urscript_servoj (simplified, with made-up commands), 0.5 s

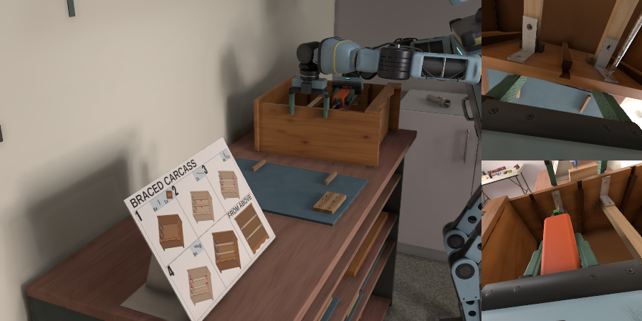R joints 93 40 -85 96 -57 28 -51, 540 -17 174, 19 90 -39, 98 -21 0, 42. L joints 115 15 -98 50 -83 89 -67, 642 159 176, 1 1 -100, -98 20 -1, 110. Torso joints 466. Base. Camera 451 2079 750, 21 -91 -36, -98 -21 -2
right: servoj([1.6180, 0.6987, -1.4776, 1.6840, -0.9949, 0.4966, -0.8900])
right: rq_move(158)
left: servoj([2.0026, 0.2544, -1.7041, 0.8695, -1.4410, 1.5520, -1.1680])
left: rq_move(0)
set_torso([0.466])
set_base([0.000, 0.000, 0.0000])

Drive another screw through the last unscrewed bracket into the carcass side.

right: servoj([1.6126, 0.7004, -1.4725, 1.6829, -0.9909, 0.4983, -0.8967])
right: rq_move(181)
left: servoj([2.0025, 0.2551, -1.7043, 0.8712, -1.4415, 1.5515, -1.1658])
set_base([0.000, 0.000, -0.0002])
